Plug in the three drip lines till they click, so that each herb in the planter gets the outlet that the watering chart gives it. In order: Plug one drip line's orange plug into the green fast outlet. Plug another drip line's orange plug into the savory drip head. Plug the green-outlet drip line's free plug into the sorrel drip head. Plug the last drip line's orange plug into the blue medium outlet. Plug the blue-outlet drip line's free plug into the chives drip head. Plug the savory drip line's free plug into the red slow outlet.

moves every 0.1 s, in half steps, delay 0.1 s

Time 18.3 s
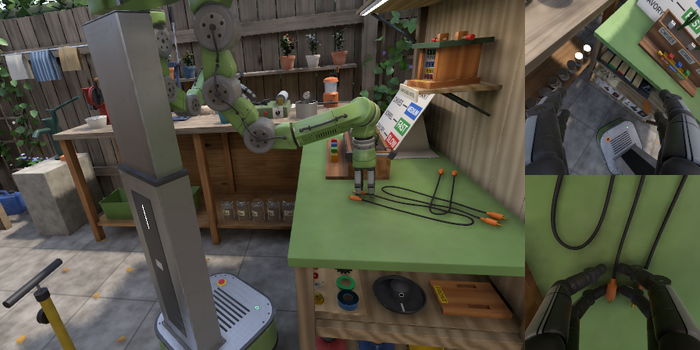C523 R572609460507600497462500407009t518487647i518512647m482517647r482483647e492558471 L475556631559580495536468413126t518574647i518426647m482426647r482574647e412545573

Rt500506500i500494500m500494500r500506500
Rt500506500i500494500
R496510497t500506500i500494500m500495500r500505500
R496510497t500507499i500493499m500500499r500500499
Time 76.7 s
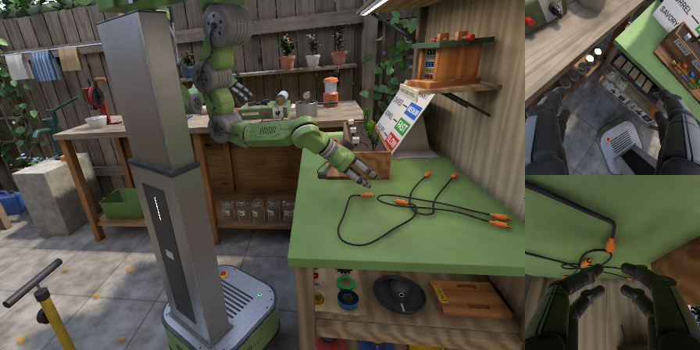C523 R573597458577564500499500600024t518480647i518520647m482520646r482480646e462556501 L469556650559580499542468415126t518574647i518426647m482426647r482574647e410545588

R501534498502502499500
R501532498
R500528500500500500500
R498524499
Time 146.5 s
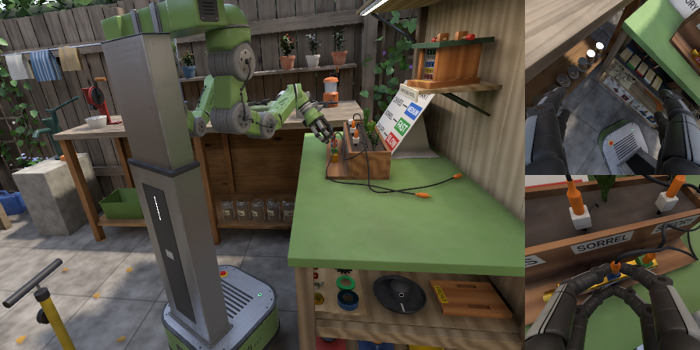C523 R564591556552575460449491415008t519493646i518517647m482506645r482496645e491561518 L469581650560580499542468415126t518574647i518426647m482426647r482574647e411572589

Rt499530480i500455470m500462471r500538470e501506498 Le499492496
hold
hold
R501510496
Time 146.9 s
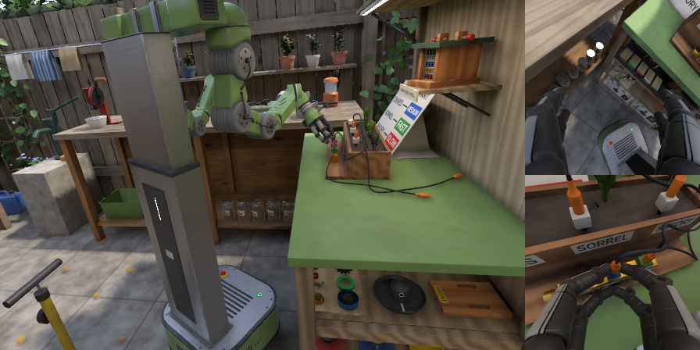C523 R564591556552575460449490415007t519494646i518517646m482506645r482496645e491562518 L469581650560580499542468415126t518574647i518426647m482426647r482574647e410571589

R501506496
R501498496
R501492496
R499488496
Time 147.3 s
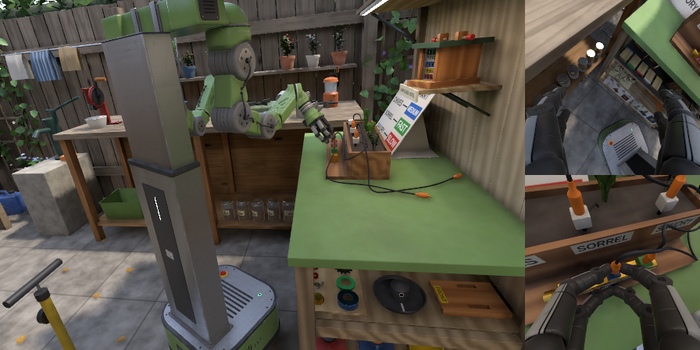C523 R564591556552576460449490414007t518493646i518517647m482506645r482496645e491561518 L469581650559580499542468415126t518574647i518426647m482426647r482574647e410571589

R499486496t501525486i501461478m500468479r500532478
Rt501519490i501469485m500476486r500524485
Rt500514494i501475490m500482491r500518491
Rt500515493
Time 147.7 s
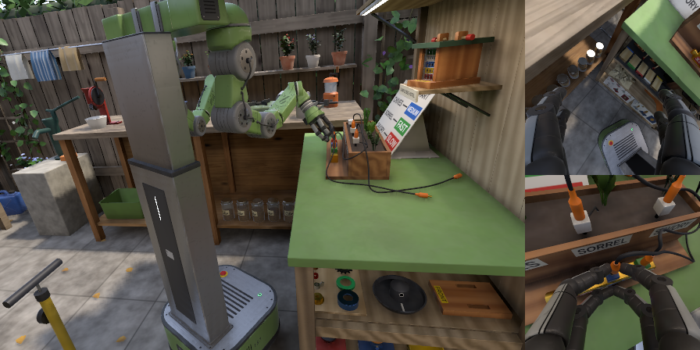C523 R564589556551576461449490414008t519493646i518517647m482506645r482496645e491561518 L469581650560580499542468415126t518574647i518426647m482426647r482574647e410571588

Ri501475489r500518490
hold
R499500502502504499500
R499502504505506497500
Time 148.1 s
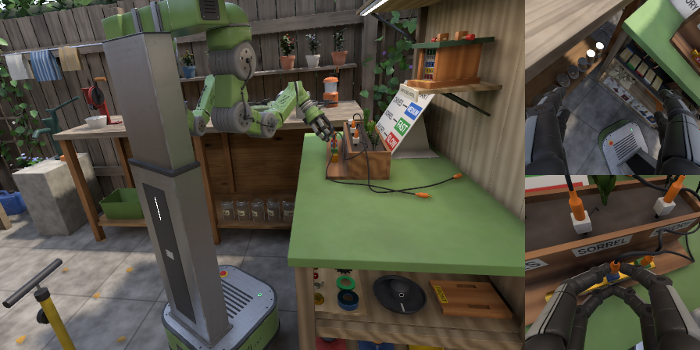C523 R564589556551576461448491415008t519492647i518516647m482506645r482496645e492561518 L469581650559580499542468415126t518574647i518426647m482426647r482574647e410571589

R499506502505506497500
R500510500503504497500
R501512498
R499512498
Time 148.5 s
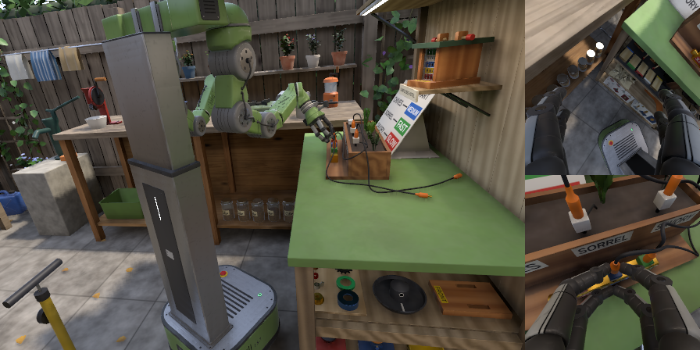C523 R564591557552576461445494417008t519492647i518516647m482506645r482496645e492561518 L469581650559580499542468415126t518574647i518426647m482426647r482574647e410571589

R499512498
R501512498t500519490i501472486m500478487r500522487
R501510498t499522488i501467483m500473484r500526483
Rt499525485i501464479m500469480r500530479
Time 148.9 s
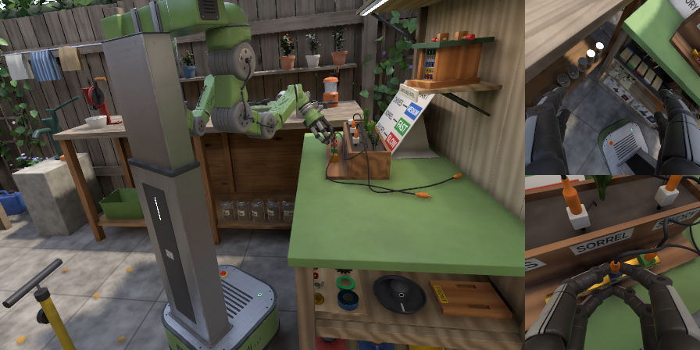C523 R564592557552576460445494417008t519492647i518516647m482506645r482496645e491562518 L469581650560580499542468415126t518574647i518426647m482426647r482574647e410571589

Rt500528483i501460476m500466477r500533476
Rt500530481i501457472m500463473r500536472
Rt500531480i501455470m500462471r500538470
R501510496i501455470
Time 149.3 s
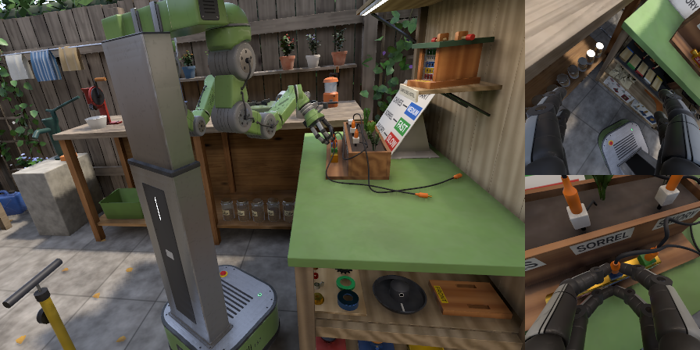C523 R564592557552576460445494416007t519493646i518516647m482505645r482496645e491562518 L469581650560580499542468415126t518574647i518426647m482426647r482574647e410571589

R501514496i501455470
R501520496
R503526497501500502500
R503530495
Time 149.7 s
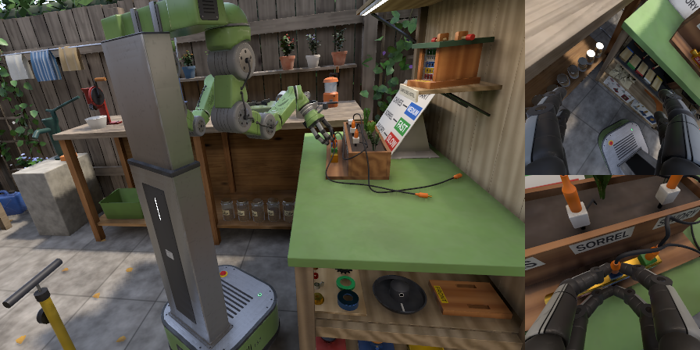C523 R564594557552575460445494417007t519493646i518516647m482505645r482496645e491562518 L469581650560580499542468415126t518574647i518426647m482426647r482574647e410571589

R503526495
R503526497
hold
R501520496
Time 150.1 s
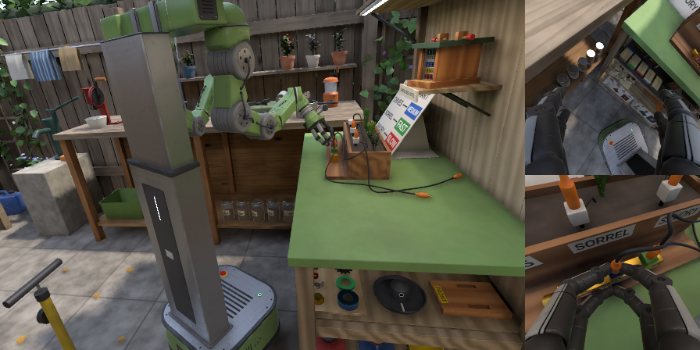C523 R564594557553575460445495417007t519494646i518517647m482505645r482496645e491562518 L468581650560580499542468415126t518574647i518426647m482426647r482574647e410571589

R502516494
R502510494
R499506496
R499504496
hold
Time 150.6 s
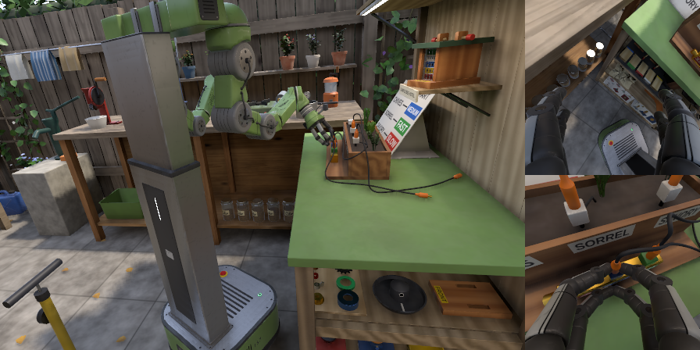C523 R564594557552576460445494417007t519494646i518516647m482505645r482496645e491562518 L469581650560580499542468415126t518574647i518426647m482426647r482574647e410571589

hold
R499502496
R499500496
R499496496
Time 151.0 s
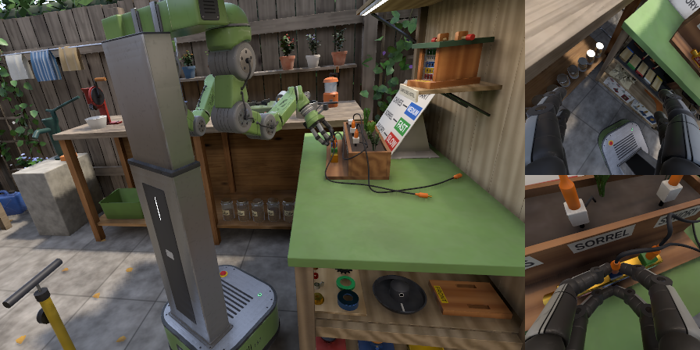C523 R564594557552576461445494416007t519493646i518516647m482505645r482496645e491562518 L469581650560580499542468415126t518574647i518426647m482426647r482574647e410571589

R499494496
Rt500526484i500461477m500468478r500532477
Ri500462478m500468479r500531478
R499500496t500529482i500458474m500465475r500535474
R499504496t500531479i500455470m500462471r500538470
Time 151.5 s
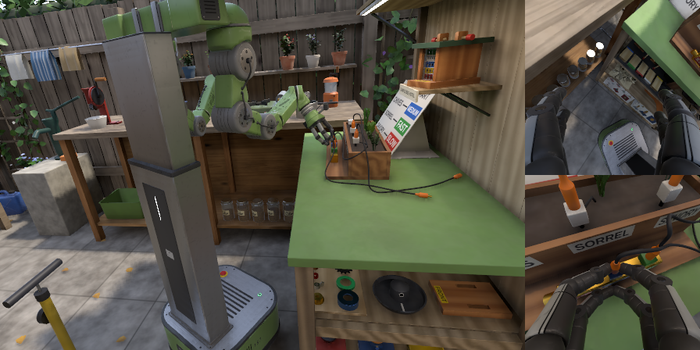C523 R564594557551576461445494416007t519493646i518516647m482506645r482496645e491562517 L469581650559580499542468415126t518574647i518426647m482426647r482574647e410571588

hold
hold
hold
Rt500517492i500475489m500478488r500521488
Rt500499500i500499500m500499500r500501500
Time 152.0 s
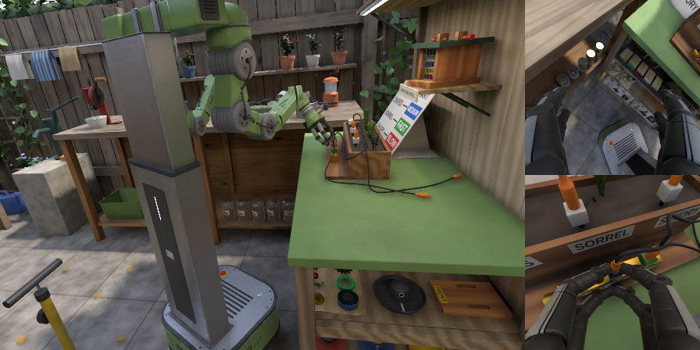C523 R564594557552576461445494416009t519492647i518517647m482506646r482495646e491562517 L469581650560580499542468415126t518574647i518426647m482426647r482574647e410571588

Ri500501500m500501500r500499500
R501504496t500499500i500501500m500501500r500499500
Rt500499499i500501499m500501499r500499499
Rt500498499i500502499m500502499r500498499
Rt500491499i500508499m500509500r500490500
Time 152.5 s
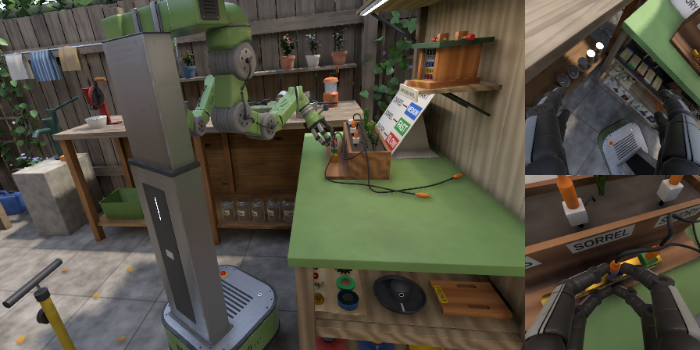C523 R564594556552576461445494417014t519489646i518519647m482509645r482493645e491562517 L469581650559580499542468415126t518574647i518426647m482426647r482574647e410571589

Rt499489500i500509500m500510501r500488501
Rt499493500i500505500m500509501r500490501
Rt500498501i500499501m500505501
R496492501i500496500
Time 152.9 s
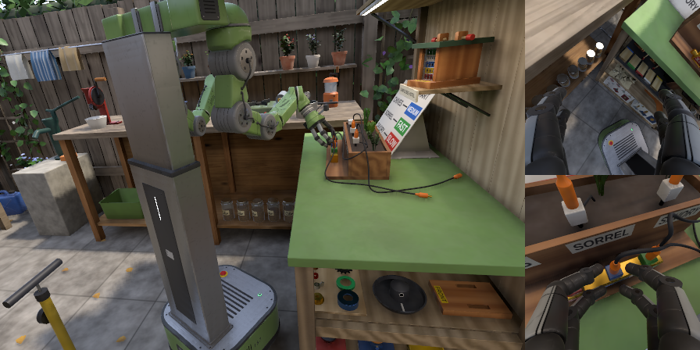C523 R564594556551576461445494417029t518480647i518525647m482519646r482481646e491562517 L469581650559580499542468415126t518574647i518426647m482426647r482574647e410571589

R490482506i500495500r500499500
R483470510i500496500
R477456515r500499500
R484444506502504499500
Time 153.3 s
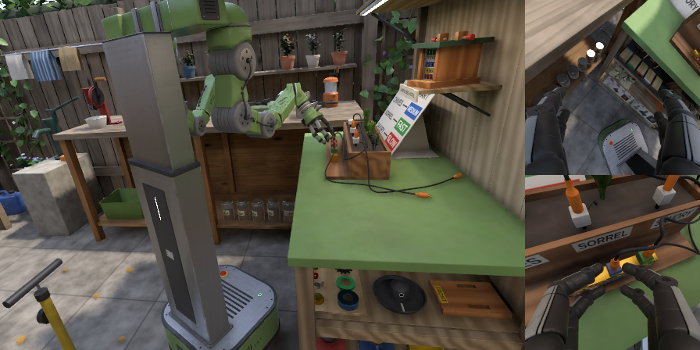C523 R561588559552576461445494416025t519480647i518521647m482519647r482481646e491560519 L469581650559580499542468415126t518574647i518426647m482426647r482574647e410571588

R499428489505510495500
R514420469511520490500
R525418453519532484500
R532420442522538479500
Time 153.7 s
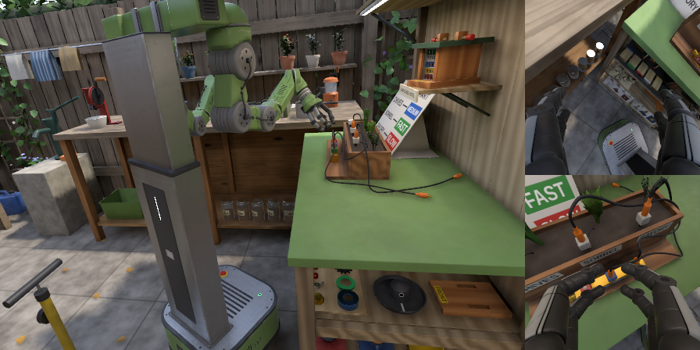C523 R563572554552576460434506425024t519480647i518520647m482519647r482480646e492553518 L469581650560580499542468415126t518574647i518426647m482426647r482574647e410571589

R535422439525542478500
R537428437525544476500
R536434435525544476500e522490495
R534440434526544474500
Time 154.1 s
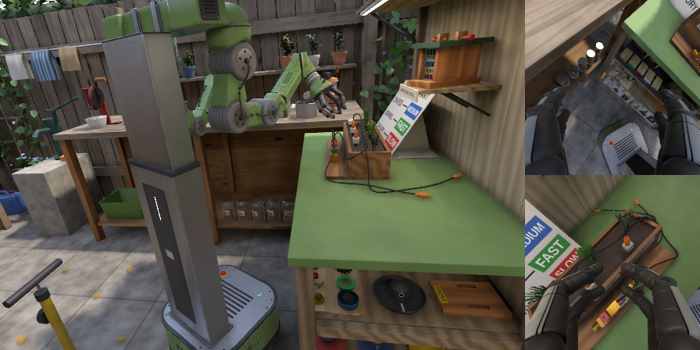C523 R571557540552575458417530453024t519480647i518520647m482519647r482480646e496549516 L469581650560580499542468415126t518574647i518426647m482426647r482574647e410571589

R533444436526544474500
R533448436526544474500e526494496 Le501496502
R533456436526542474500
R532462434524542473500
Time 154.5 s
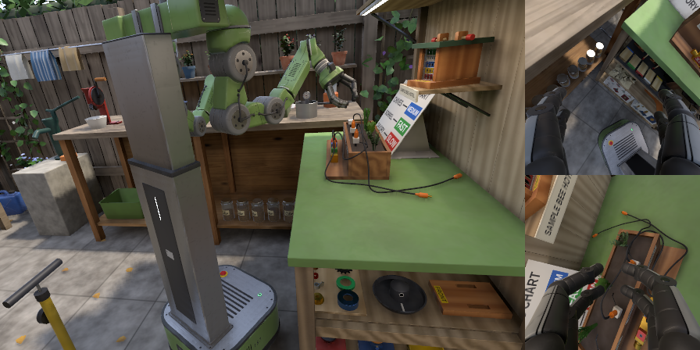C523 R579546527552573456416553489024t519480647i518520647m482519647r482480646e501547514 L469581650559580499542468415126t518574647i518426647m482426647r482574647e410571589

R530464433524542473500
R529470435526540474500
R528476435526540472500
R528482435526542472500
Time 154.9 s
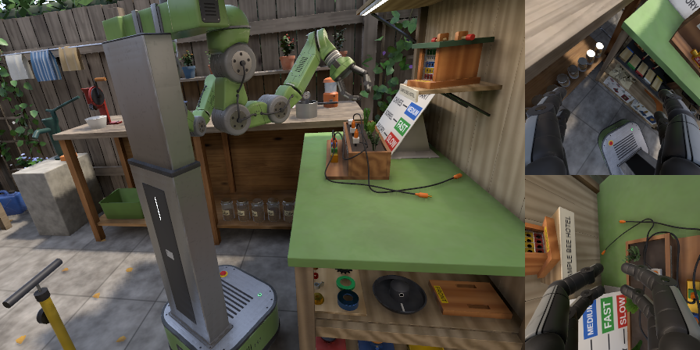C523 R586539513552572454430567525024t519480647i518520647m482519647r482480646e505546511 L469581650560580499542468415126t518574647i518426647m482426647r482574647e410571589

R526488434526542472500
R524496434526540472500
R522502433526540472500
R522510433526540472500
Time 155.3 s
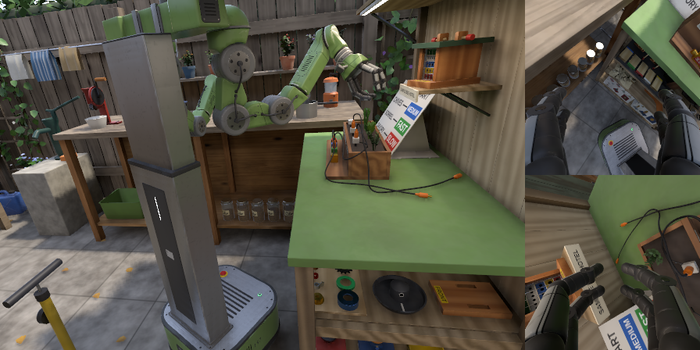C523 R592538499552571452457570557024t519480647i518520647m482519647r482480646e507547506 L469581650559580499542468415126t518574647i518426647m482426647r482574647e410571589

R519518435525540469500
R514526438525540469500
R512534439527540470500
R510540440527538470500
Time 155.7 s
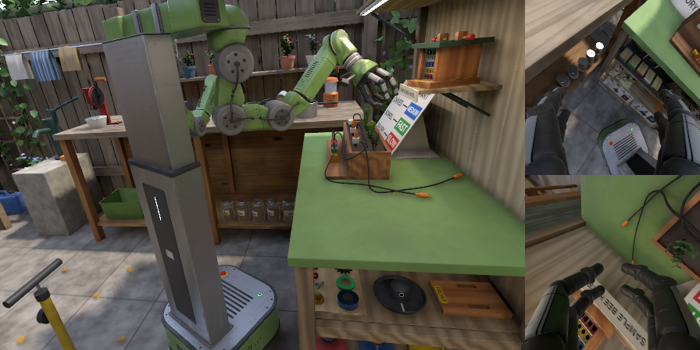C523 R596545483553568450498560580024t519480647i518520647m482519647r482480646e507551501 L469581650559580499542468415126t518574647i518426647m482426647r482574647e410571589

R509548442527538470500
R507554444527540470500
R504560447527538470500
R501568449527538470500
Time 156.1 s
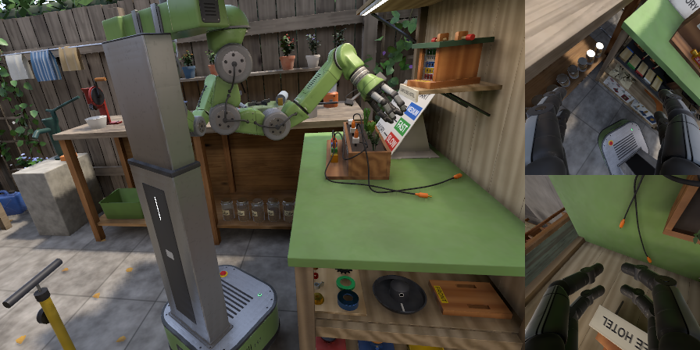C523 R598556473553567448529543586024t519480647i518520647m482519647r482480646e502558496 L469581650559580499542468415126t518574647i518426647m482426647r482574647e410571589

R499572448527538470500
R497578448525538469500
R496582445525538469500
R498580446524532471500
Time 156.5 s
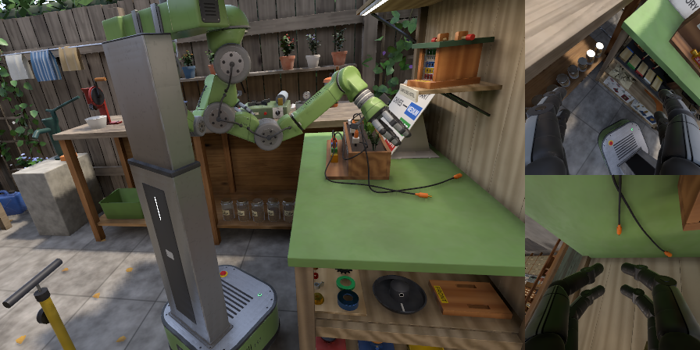C523 R598573461553566446560516578024t519480647i518520647m482519647r482480646e496565493 L469581650559580499542468415126t518574647i518426647m482426647r482574647e410571589

R500570446519526476500
R502558447512518485500
R505540450506508493500
R506522462
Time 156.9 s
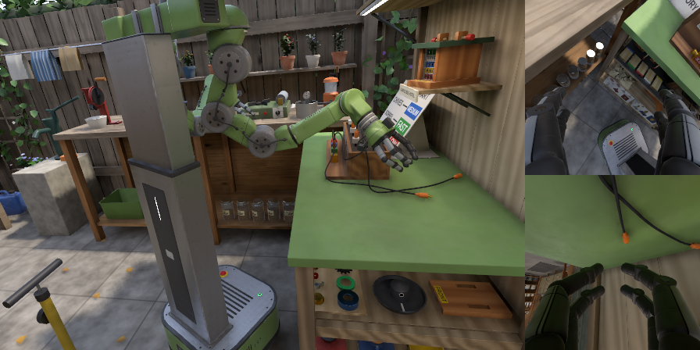C523 R599585450553565445572500570024t519480647i518520647m482519647r482480646e493569490 L469581650559580499542468415126t518574647i518426647m482426647r482574647e410571589

R503508482
R499498496
hold
hold
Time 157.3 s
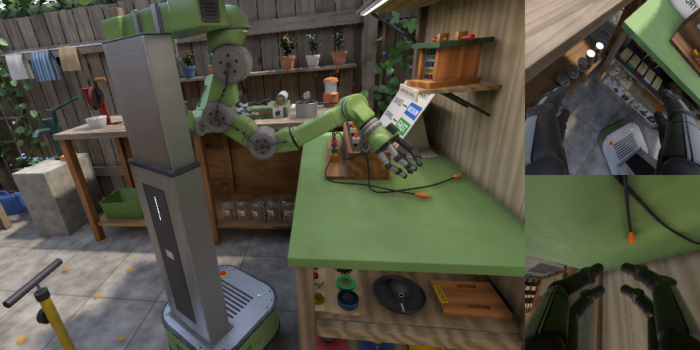C523 R599586448553565445572500570024t519480647i518520647m482519647r482480646e493570490 L469581650559580499542468415126t518574647i518426647m482426647r482574647e410571589

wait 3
R498498499
hold
hold
R510508501501494498500
R524518502501486498500
R541532502498478499500
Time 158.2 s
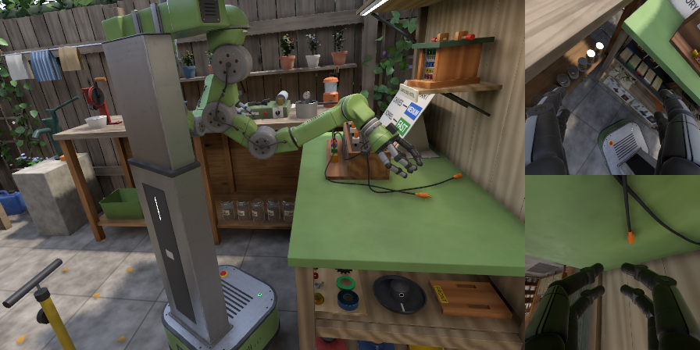C523 R601588448555565447569500572024t519480647i518520647m482519647r482480646e494570490 L469581650559580499542468415126t518574647i518426647m482426647r482574647e410571589

R553546504498472499500
R549550503501474498500
R537550501501478498500
R520544501
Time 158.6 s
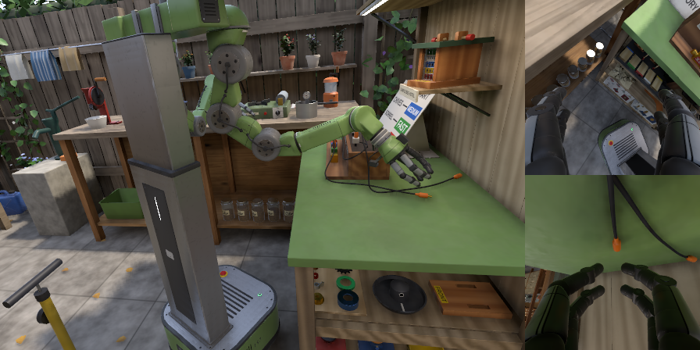C523 R612597449564564457556500583024t519480647i518520647m482519647r482480646e497572488 L469581650559580499542468415126t518574647i518426647m482426647r482574647e410571589

R504538501501494498500
R498530501
R496526499
R498516499
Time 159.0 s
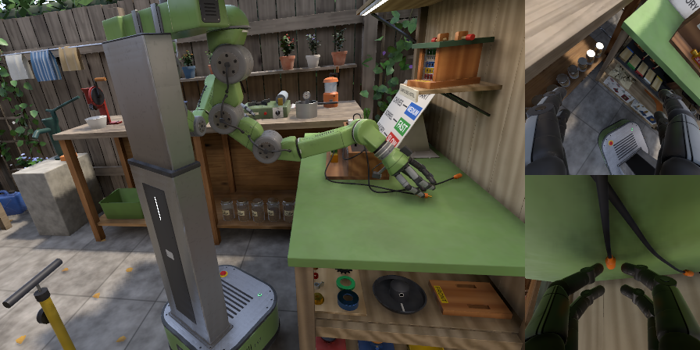C523 R614605450566564460552500586024t519480647i518520647m482519647r482480646e497574488 L469581650559580499542468415126t518574647i518426647m482426647r482574647e410571589

R498512499
hold
hold
hold
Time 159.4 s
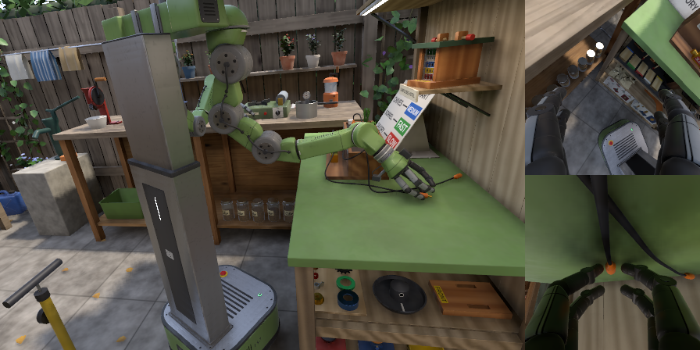C523 R614606450566563460552500585024t518480647i518520647m482519647r482480646e497574488 L469581650560580499542468415126t518574647i518426647m482426647r482574647e410571589

R496512501t500505500i500495500m500495500r500504500
R493510502
Rt500506500i500494500m500495500r500504500
Rt500506500i500494500m500495500r500504500
R494512498t500506499i500494499m500495500r500504500
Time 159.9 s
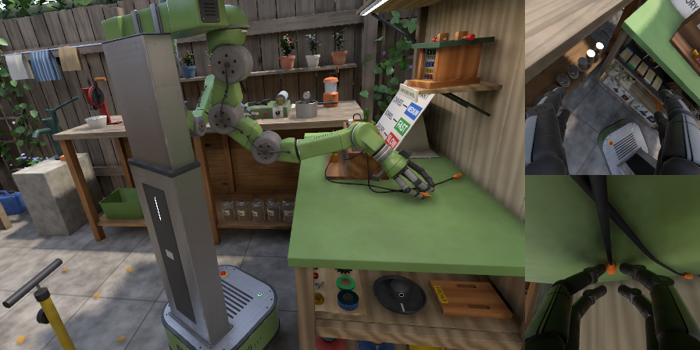C523 R614606450567563460552499586016t518485647i518517647m482514647r482484646e496574488 L469581650559580499542468415126t518574647i518426647m482426647r482574647e410571589

Rt500506499i500493499m500495500r500504500
Rt500501500i500498499m500495500r500504500
Rm500495500r500504500
Rm500495500r500504500
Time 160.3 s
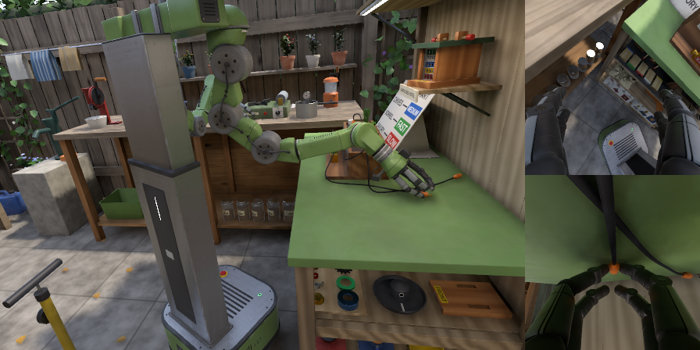C523 R614606450567563460552499586012t518489647i518517647m482509647r482489646e496574488 L469581650560580499542468415126t518574647i518426647m482426647r482574647e410571589

Rr500504500
Ri500498500r500505501
Rt500501500r500503500
Rt500507497i500489496m500490495r500508496
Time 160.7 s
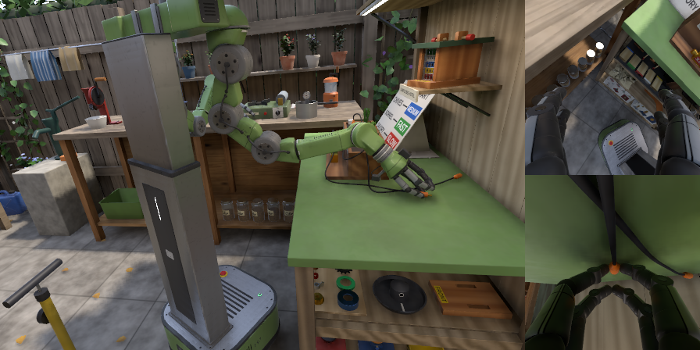C523 R614606450567563460552499585013t518489647i518518647m482506647r482492648e496574488 L469581650559580499542468415126t518574647i518426647m482426647r482574647e411571589

Rt500513494i500481492m500481490r500516491
Rt500516492i500474488m500476486r500521487
Ri500475489
R494506498t500516492i500472487m500475485r500524486
